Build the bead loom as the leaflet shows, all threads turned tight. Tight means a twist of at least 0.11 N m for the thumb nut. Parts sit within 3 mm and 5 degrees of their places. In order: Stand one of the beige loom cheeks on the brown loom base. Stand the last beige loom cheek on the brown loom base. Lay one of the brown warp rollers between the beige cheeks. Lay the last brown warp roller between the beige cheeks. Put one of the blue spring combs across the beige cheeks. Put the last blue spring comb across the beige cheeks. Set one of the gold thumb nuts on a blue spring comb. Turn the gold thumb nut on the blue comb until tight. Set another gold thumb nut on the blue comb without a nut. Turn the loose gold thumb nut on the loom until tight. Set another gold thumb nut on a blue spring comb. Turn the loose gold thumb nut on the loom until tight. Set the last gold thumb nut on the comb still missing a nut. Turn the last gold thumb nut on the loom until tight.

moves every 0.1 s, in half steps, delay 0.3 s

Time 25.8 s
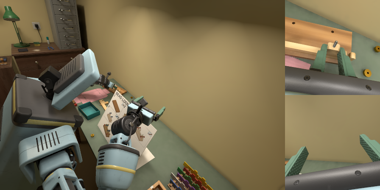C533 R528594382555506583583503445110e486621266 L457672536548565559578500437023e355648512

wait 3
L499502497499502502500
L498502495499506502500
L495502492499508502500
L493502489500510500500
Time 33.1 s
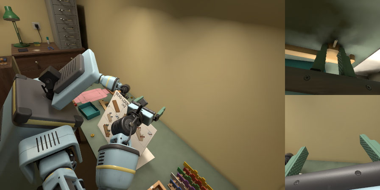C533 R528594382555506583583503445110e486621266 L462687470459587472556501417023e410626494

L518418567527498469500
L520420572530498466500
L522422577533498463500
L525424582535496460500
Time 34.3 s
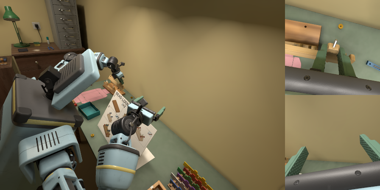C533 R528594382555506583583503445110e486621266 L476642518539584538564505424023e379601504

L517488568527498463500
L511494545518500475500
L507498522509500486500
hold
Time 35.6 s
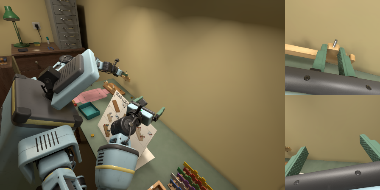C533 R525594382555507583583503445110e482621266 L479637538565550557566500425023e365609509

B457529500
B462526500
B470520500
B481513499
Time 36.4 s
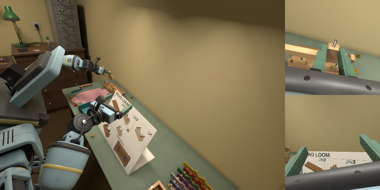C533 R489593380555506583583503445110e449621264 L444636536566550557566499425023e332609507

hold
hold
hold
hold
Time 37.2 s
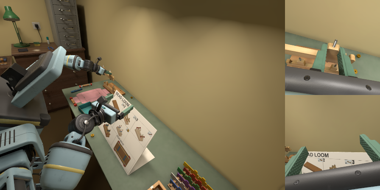C533 R491594380555506583583503445110e449621264 L445636536565550557566500425023e332609507

L548582503
L535588503e538536495
L526586504
L516568502
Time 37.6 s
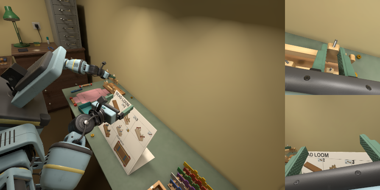C533 R491594380555507583583503445110e449621264 L456650537565550557566500425023e344616506

L506546500
L501522498
hold
hold
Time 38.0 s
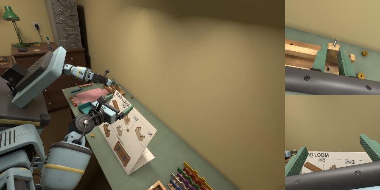C533 R491594380555506583583503445110e449621265 L460665538565550557566500425023e349623506

L500500500
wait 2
L506500507
L515502516
L527502525
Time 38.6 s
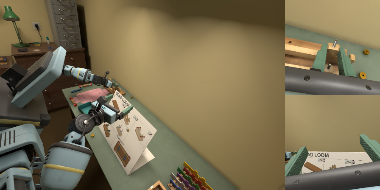C533 R491594380555506583583503445110e449621265 L460666538565550557566499425023e349623506

L532502529e538500484
L529502526
L518500520
L509502510
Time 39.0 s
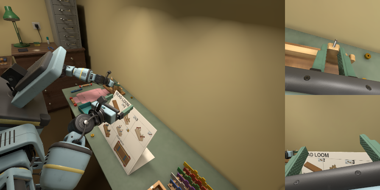C533 R491593380555506583583503445110e449621264 L466667543565550557566499425023e355624504

L503500503501498503500
hold
L500498500500500500500
hold
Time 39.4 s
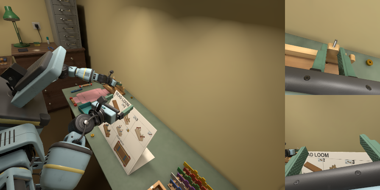C533 R491594380555506583583503445110e449621264 L468667546565550557566500425023e358625502

hold
hold
L500502500
L500506500
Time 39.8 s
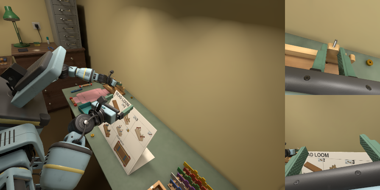C533 R491594380555506583583503445110e449621264 L468667546565550557566500425023e358625502

L500508500
L500508500
L500510500
L500510500
L500510500
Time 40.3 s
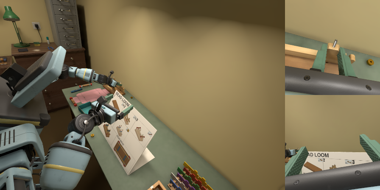C533 R491594380555506583583503445110e449621264 L468668546565550557566500425023e358626502

L501510498
L501510498
L500510500
L500508500
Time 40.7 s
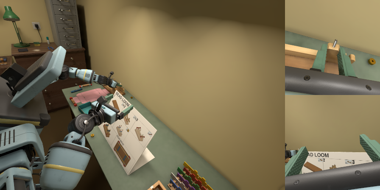C533 R491594380555506583583503445110e449621264 L468671546565550557566500425023e359627502

L500506500
hold
hold
hold
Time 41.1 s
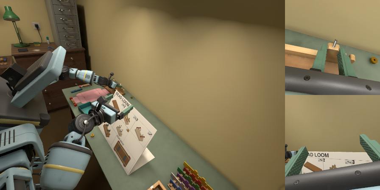C533 R491594380555506583583503445110e449621264 L468672546565550557566500425023e359628502

L500500500500500500500
hold
hold
hold
L500500500500500500517
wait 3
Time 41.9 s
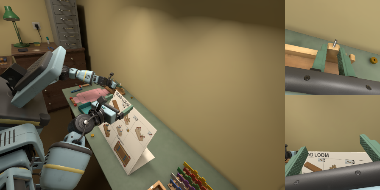C533 R491594380555506583583503445110e449621264 L468672545565550557566500425024e359628502

hold
hold
L494488493
L484474485499500502510
L469454475499502502500
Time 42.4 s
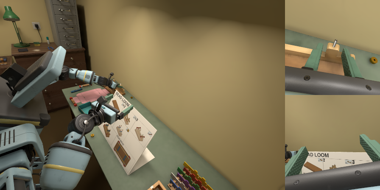C533 R491594380555506583583503445110e449621264 L468672545565550557566500425040e359628502

L453444465498508506500
Re500500500 L436460459498520512500e423456522
L421484455499532521500e406460522
L411504453497542525500e400474520
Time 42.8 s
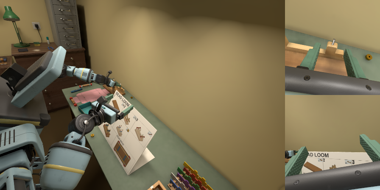C533 R491594380555506583583503445110e449621264 L462664540565552555564501423050e350622505

L408510450495546524500e401480514
L406514449495548524500e398490509
L404512449496550522500e402500504
L404512449496552518500e404512500
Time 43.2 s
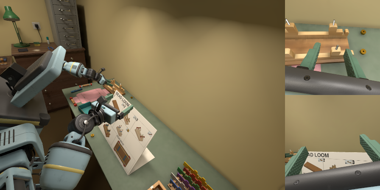C533 R491594380555506583583503445110e449621264 L443663530569563535539508408050e329616510

L402512448496552516500e410520496
L404508449495552513500e416524492
L402512448494554511500e417532488
L401510450495554509500e425530484
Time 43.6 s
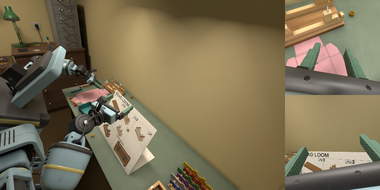C533 R491593380555506583583503445110e449621264 L422665518568573508502509400050e308617510

L399508449493554506500
L401506450493554502500
L401508450492552499500
L403508451490552498500
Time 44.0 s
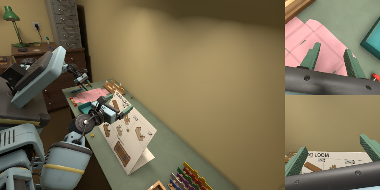C533 R491593380555506583583503445110e449621264 L400667507561577479463504407050e291624506

L408506455490548498500
L430504465493536497500
L455502479494524498500
L478502490496512499500
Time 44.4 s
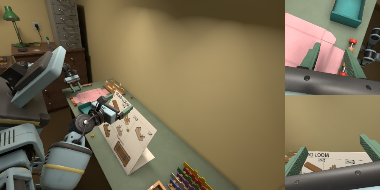C533 R491594380555506583583503445110e449621264 L379668497549574454431500427050e279630501

hold
hold
hold
L502514494
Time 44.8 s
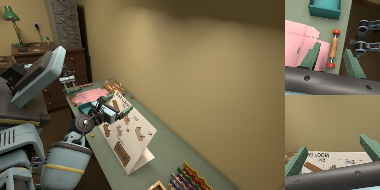C533 R491594380555506583583503445110e449621264 L373668494545572447424500435050e276632499

L503530486
L507552477
L509566471
L511564470
L514552473502500501500
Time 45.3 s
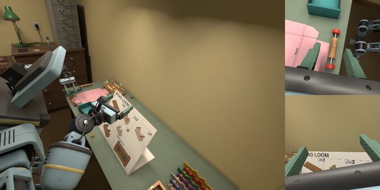C533 R491594380555506583583503445110e449621264 L374673492545572447424500435050e276632499

L514536480
L509524486
L505512493
hold
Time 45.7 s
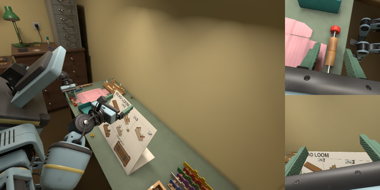C533 R491594380555506583583503445110e449621264 L377685485545572447424500435050e278633501

hold
L500500500500500500460
L500500500500500500460
L500500500500500500460
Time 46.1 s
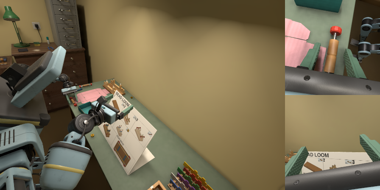C533 R491594380555506583583503445110e449621264 L378688484545572447424500435050e279633501

L500500500500500500469
hold
hold
hold
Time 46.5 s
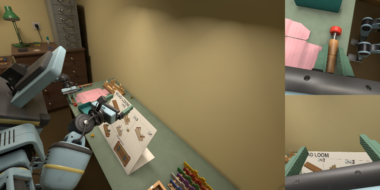C533 R491594380555506583583503445110e449621264 L378688484545572447424500435019e279633501

hold
L501478503
L507454505502498501500
L530442516507488505500
Re499500502 L554438527512476509500e538474519
L570438535513470511500e553462524
L577440540515466510500e564456524
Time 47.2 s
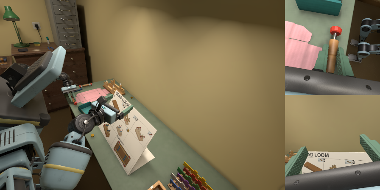C533 R491593380555506583583503445110e449621264 L379681485545573449425500434019e280632502

L579446540518464509500
L581448541518462509500
L584454544519460507500e584464517
L587464546519458505500e586462511
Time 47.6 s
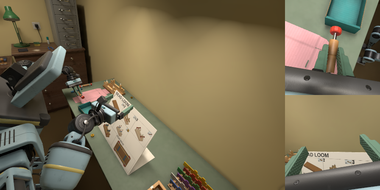C533 R491594380555507583583503445110e449621265 L395668493548582468442503418019e293622507

L589472547520456503500e590456504
L590476549521456501500e595456497
L590484549522456500500e598456490
L590490549520454497500
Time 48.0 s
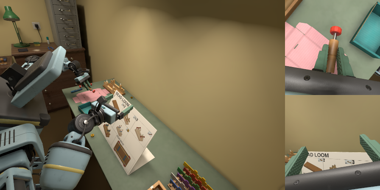C533 R491593380555506583583503445110e449621264 L411660502549587492465511407019e307616509

L590498549521454495500
L590508551521456495500
L588516550522458493500
L585524547523458490500
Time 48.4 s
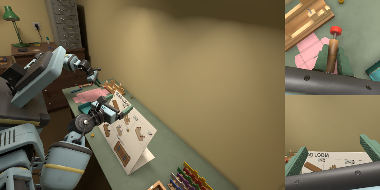C533 R491593380555506583583503445110e449621264 L433655514546585525502528404019e335605506

L583534546523460490500e609518454
L579540545523462490500
L576544543524466488500
L565550537521470489500
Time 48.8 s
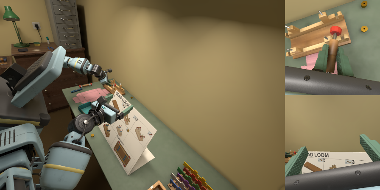C533 R491594380555507583583503445110e449621264 L453659524538576552533541415019e359607497

L538548523512482492500
L514542509506492496500
L500526504
hold
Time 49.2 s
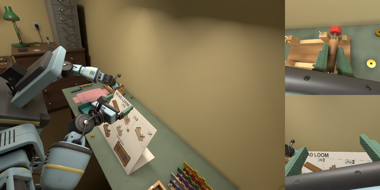C533 R491594380555507583583503445110e449621264 L469668533529564571555549433019e378618486

hold
hold
hold
L497502501
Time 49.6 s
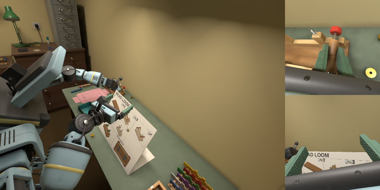C533 R491594380555506583583503445110e449621264 L470672533529562573557550435019e379621486

hold
L499500502
hold
hold
hold
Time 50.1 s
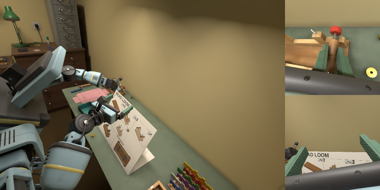C533 R491594380555506583583503445110e449621264 L469673534528562573557550435019e379621486

L501510503
L502518505
L501520503
L500518500
L501518498
L500518500
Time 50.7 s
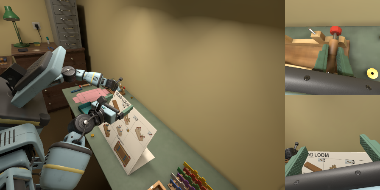C533 R491594380555506583583503445110e449621264 L470675534528563573557550435019e380623485

L500514500
L500508500
L500506500
hold
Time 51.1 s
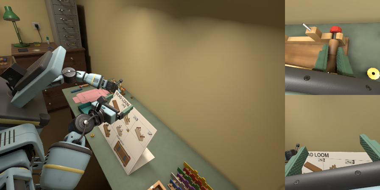C533 R491594380555506583583503445110e449621264 L470679534528562573557550435019e380625485

hold
L500500500
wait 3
L500500500500500500510
hold
hold
